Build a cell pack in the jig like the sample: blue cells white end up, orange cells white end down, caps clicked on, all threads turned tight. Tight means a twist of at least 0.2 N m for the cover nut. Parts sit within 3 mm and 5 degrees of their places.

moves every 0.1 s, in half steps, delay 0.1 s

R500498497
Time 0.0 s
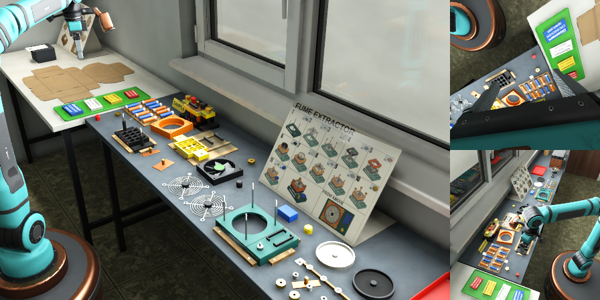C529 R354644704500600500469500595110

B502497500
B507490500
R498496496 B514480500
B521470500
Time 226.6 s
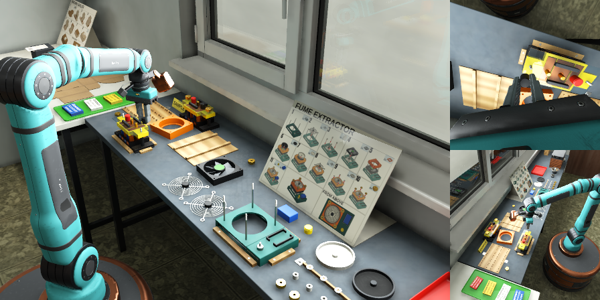C529 R416694654501600500411501545020

R451506539
R474504520
hold
R496498502501500501500
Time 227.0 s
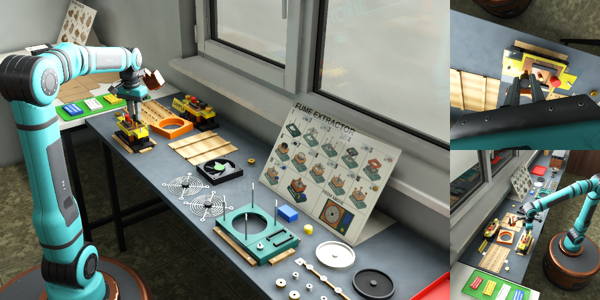C529 R410695658501600500411501545020

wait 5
R498498496
hold
hold
R500498497
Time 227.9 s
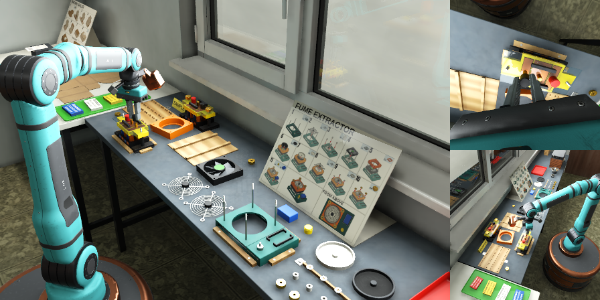C529 R410695659500600500411500545020

R500504497
R500508497
R500510497
R499512499
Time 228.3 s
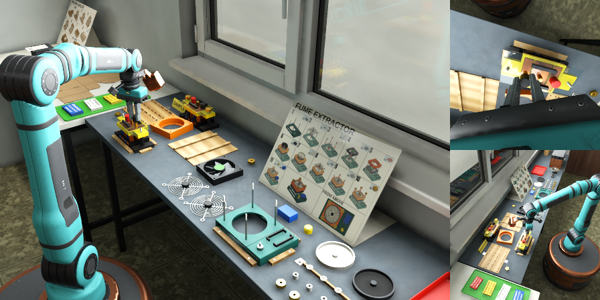C529 R410696659500600500411500545020

R499512499
R499512499
R500512497
R499498499
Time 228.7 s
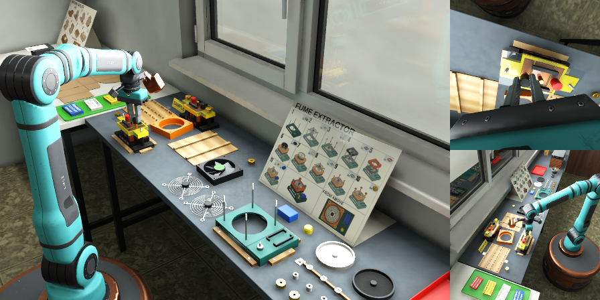C529 R410698659500600500411500545020

hold
R499490499
hold
hold
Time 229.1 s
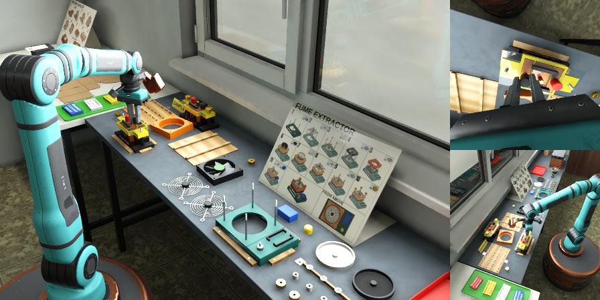C529 R410698659500600500411500545020

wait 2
R500502497
R500508497
R500514497
R499514499
R499510499
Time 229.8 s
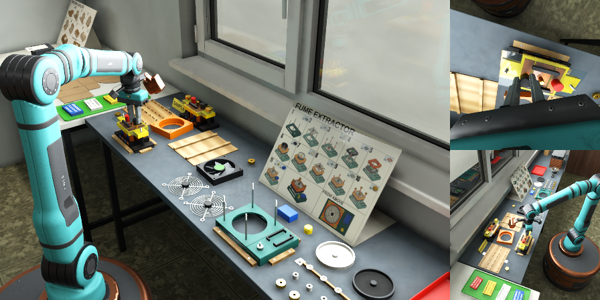C529 R410699659500600500411500545020

R499502499
R499490499
R499480499
hold
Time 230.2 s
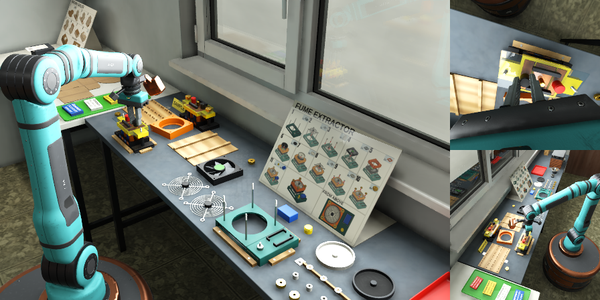C529 R410700659500600500411500545020

R498486496
hold
R500496497
hold
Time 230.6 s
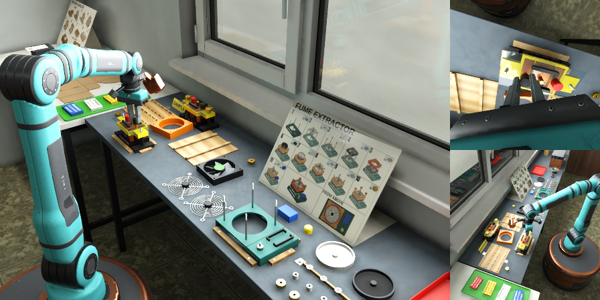C529 R410698659500600500411500545020

hold
R499498499
R499500499
R497504497
R497506497
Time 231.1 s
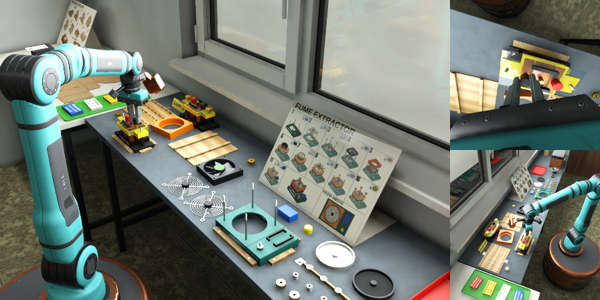C529 R410699659500600500411500545020

R500506497
R500506497
R500506497
R499506499
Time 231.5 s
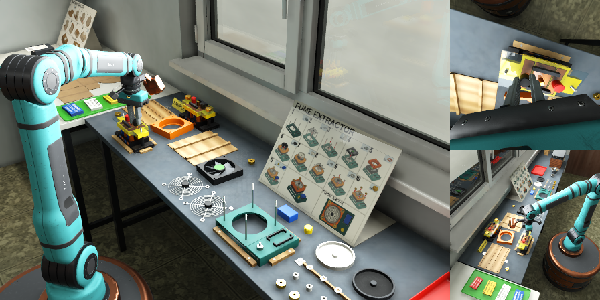C529 R410700659500600500411500545020

R499504499
R499504499
R499506499
R500506497
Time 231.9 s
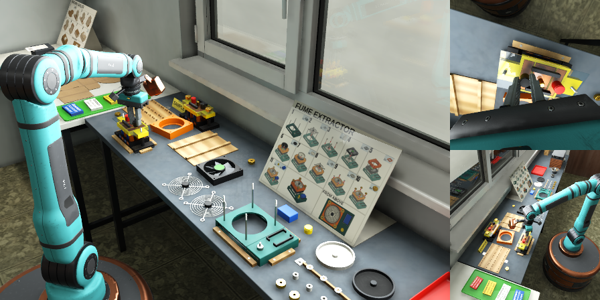C529 R410701659500600500411500545020

R500506497
R500506497
hold
hold
R500504497
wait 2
R501504496
R498504496
R497504497499500499500
hold
R499502499
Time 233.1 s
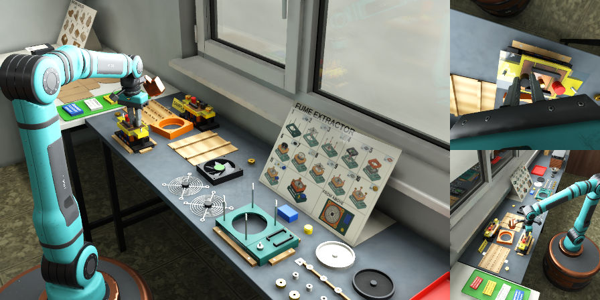C529 R410702659500600500411500545020

R500504500
hold
hold
R503504500
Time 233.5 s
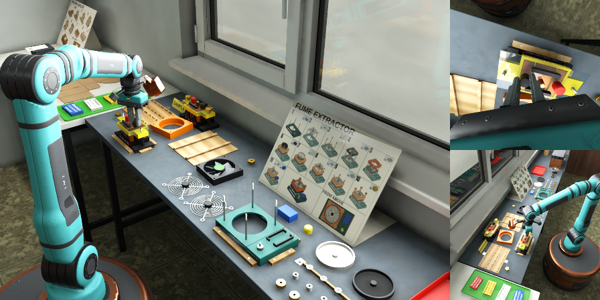C529 R410702659500600500411500545020

R503504497
hold
R504502496
hold
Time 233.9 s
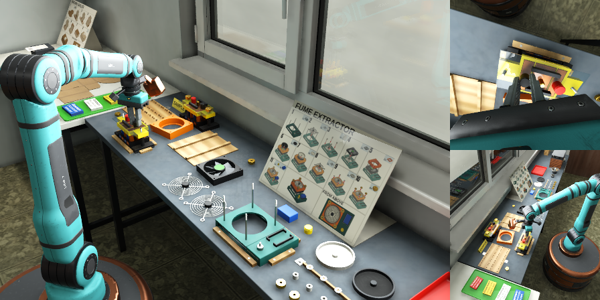C529 R410702659500600500411500545020

R503504494
R501504493
R500504492
hold
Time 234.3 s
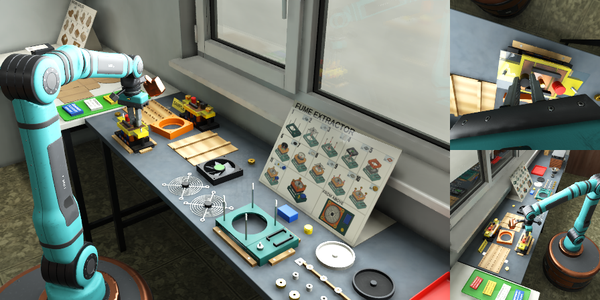C529 R410702659500600500411500545020

hold
R497502494
R494504495
R494504497
R493504499
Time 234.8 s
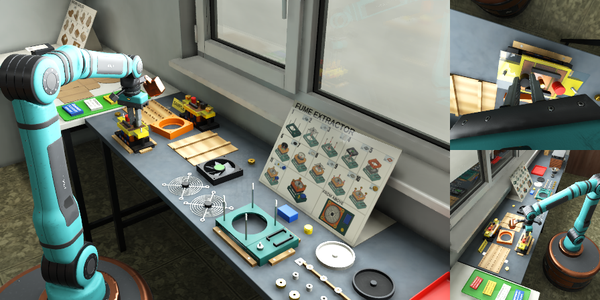C529 R410702658500600500411500545020

R494504500
hold
R494504503
R496504504
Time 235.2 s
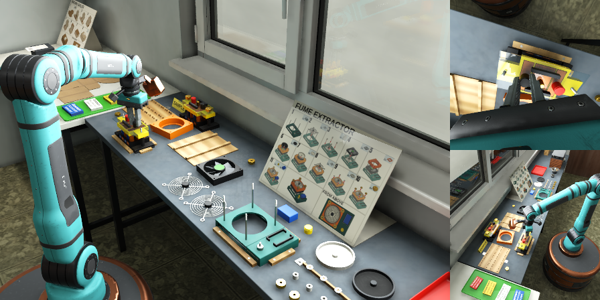C529 R410702658501600500411501545020

hold
R499504504
R502504504
R503502503
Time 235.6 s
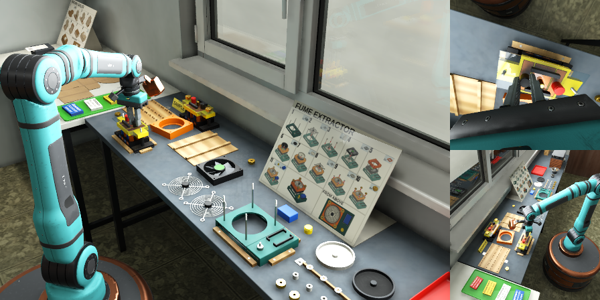C529 R410702659501600499411501545020

R504504501
R504504501
R506502500
R507502498
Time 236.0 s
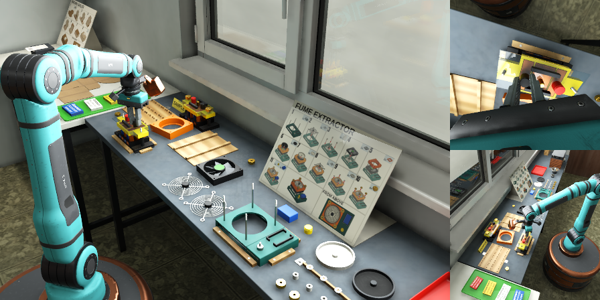C529 R410702659500600499411500545020

R507502498
R508504497
R507504495
R503502494
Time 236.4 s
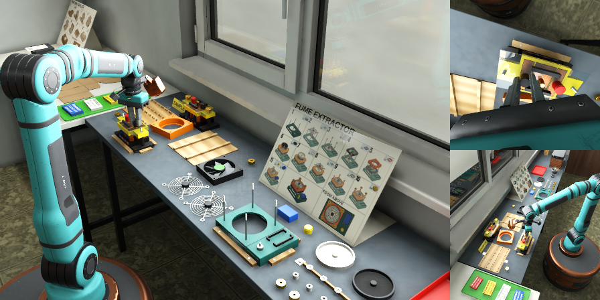C529 R410702659499600500411499545020

R500502494
R497502494
R494502495
R491504495
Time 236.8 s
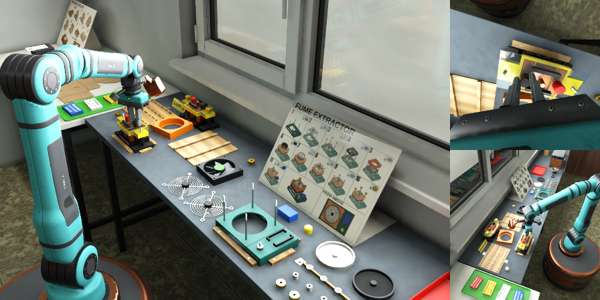C529 R410702659500600500411499545020

R490504496
R490502499
hold
R494504500
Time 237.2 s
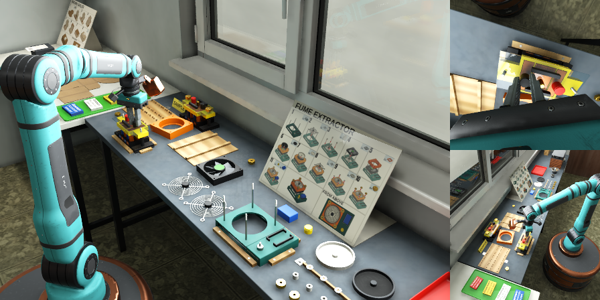C529 R409702659501600500411501545020

R496504499
R496504496
R497504494
R495504493
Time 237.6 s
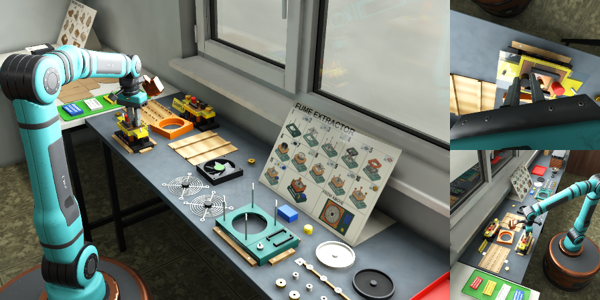C529 R409702659501600500411501545020

R494504492
hold
R494504492
R493504490
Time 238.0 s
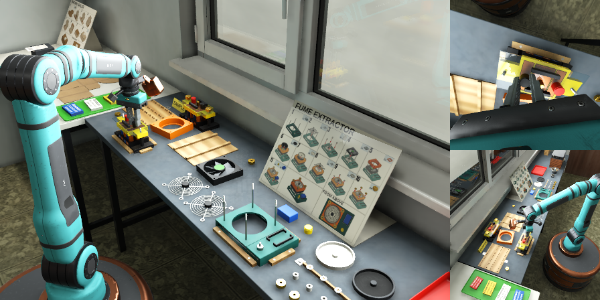C529 R409702658501600501411501545020

hold
R499498499500500500500
hold
hold
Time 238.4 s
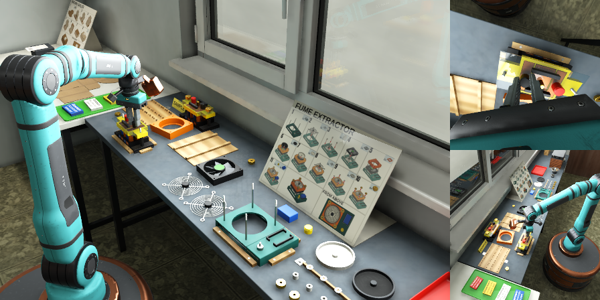C529 R409701658501600501411501545020

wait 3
R501502499
R504504498500500503500
R506508500
R503512500
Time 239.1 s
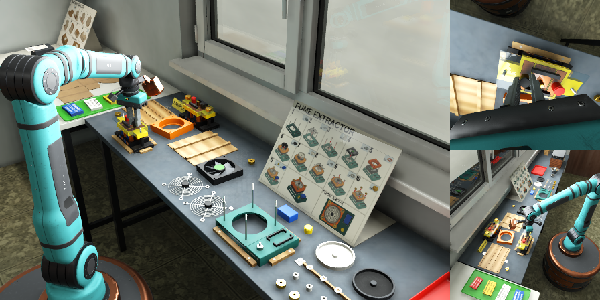C529 R409702658501600500411500545020

R501498499
hold
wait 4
R503504500
R503510500
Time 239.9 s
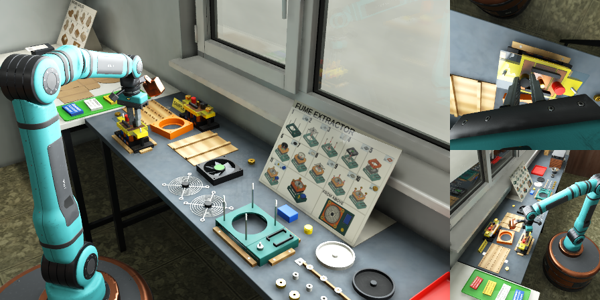C529 R410702659499600500411499545020

R503516500
R501520499
R501520499
hold
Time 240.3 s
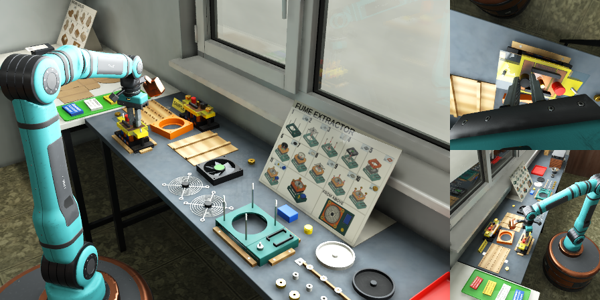C529 R410702659499600500411499545020

R501508499
R501498499
hold
R501496499
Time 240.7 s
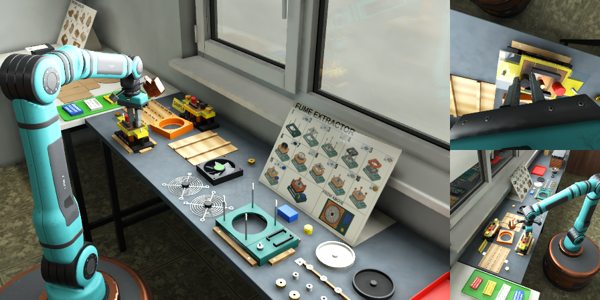C529 R410702659500600500411500545020

R500496497
hold
hold
R500496497500500500510
R500496497500500500506
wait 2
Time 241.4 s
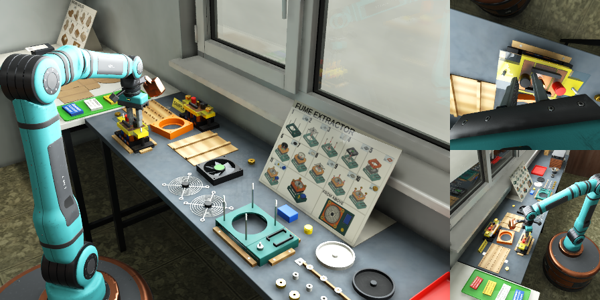C529 R410702659500600501411499545026

R500492497499498499500
R500480497499494499500
R494464503499480499500
R488444516500458500500
R476440541500430500500
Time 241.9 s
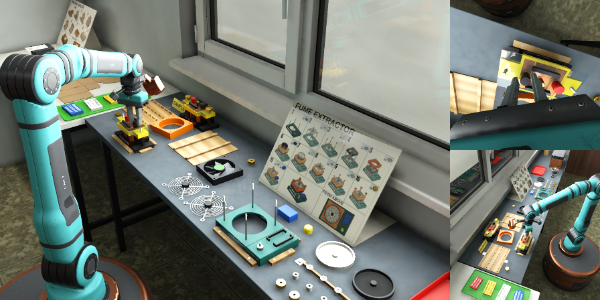C529 R410700659500600500409500542026

R462452571500404500500
R449476600500388500500
R439502620500378500500
R435524630500376500500
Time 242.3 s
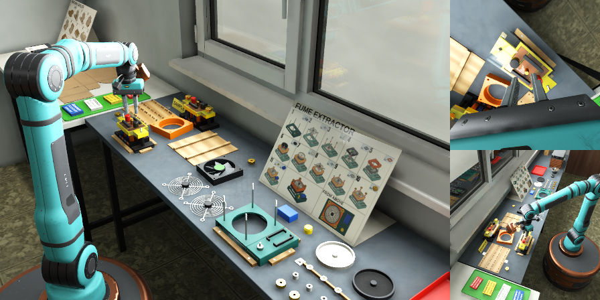C529 R405692668501600500400501496026

R434538635500374500500
R435548636500374503500
R435552636500374503500
R437556634500374503500
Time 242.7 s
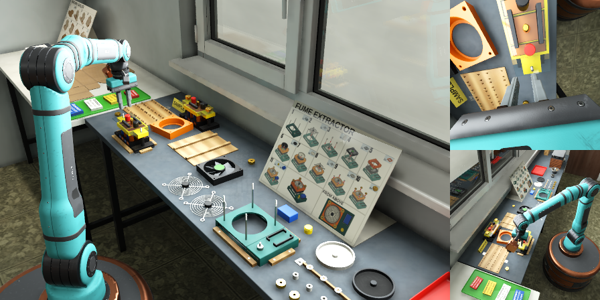C529 R394697690501600499427500432026

R438558633501374501500
R439558626500378500500
R447556614500390500500
R456550593500410500500
